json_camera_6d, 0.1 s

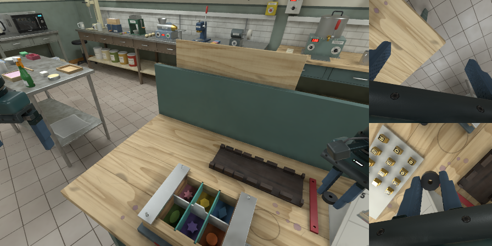R 322 159 392, -15 84 53, -38 -54 75, 26. L -371 47 409, 0 80 59, -100 0 0, 110. Base. Head 0 36. Camera 594, 0 -81 -59
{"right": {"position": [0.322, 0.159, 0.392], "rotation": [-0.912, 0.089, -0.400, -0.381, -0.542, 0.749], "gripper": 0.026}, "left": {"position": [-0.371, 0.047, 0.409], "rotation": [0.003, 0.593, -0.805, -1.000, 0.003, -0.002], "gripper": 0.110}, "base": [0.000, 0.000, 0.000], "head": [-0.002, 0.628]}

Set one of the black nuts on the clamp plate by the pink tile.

{"right": {"position": [0.265, 0.156, 0.424], "rotation": [-0.913, 0.078, -0.401, -0.376, -0.544, 0.750], "gripper": 0.001}, "left": {"position": [-0.372, 0.047, 0.410], "rotation": [0.003, 0.593, -0.805, -1.000, 0.003, -0.002], "gripper": 0.110}, "base": [0.000, 0.000, 0.000], "head": [-0.001, 0.627]}
